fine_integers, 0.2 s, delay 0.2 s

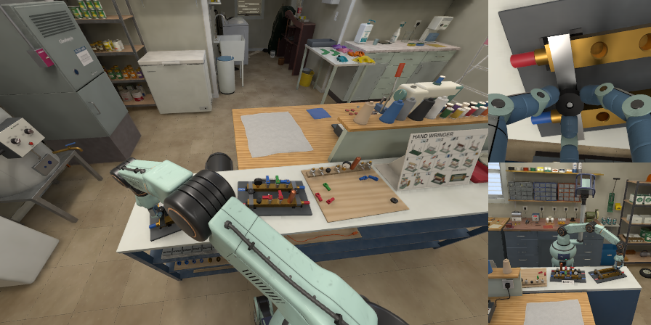R 418 525 68, 2 0 -100, -39 -92 -1, 24, tips 0 -20 146, 17 10 146, -17 10 146. Base. Head -6 47. Camera 51 202 715, 68 -7 -73, -11 -99 0
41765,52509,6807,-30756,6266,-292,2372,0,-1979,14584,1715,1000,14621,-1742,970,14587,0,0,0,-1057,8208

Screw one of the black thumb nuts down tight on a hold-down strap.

41767,52498,6944,-30755,6258,-297,3261,0,-2332,14580,2152,1222,14634,-2168,1203,14596,-5,13,0,-1076,8206
